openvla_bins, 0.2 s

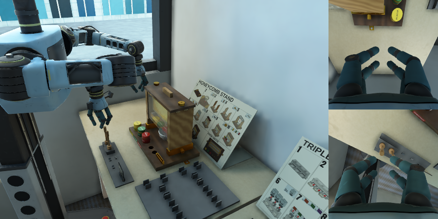R -294 61 1059, 1 88 47, 83 26 -49, 28, tips 18 -22 131, 19 22 131, -19 22 131, -19 -22 132. L -144 -116 1257, 0 88 47, -89 22 -40, 17, tips 19 17 131, 19 -16 131, -19 -16 131, -19 17 131. Base. Camera 717, 0 -88 -48

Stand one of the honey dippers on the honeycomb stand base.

128 129 129 128 127 128 63 128 128 128 128 128 128 128 128 128 128 128 128 128 127 128 128 128 128 44 128 128 128 128 128 128 128 128 128 128 128 128 128 128 128
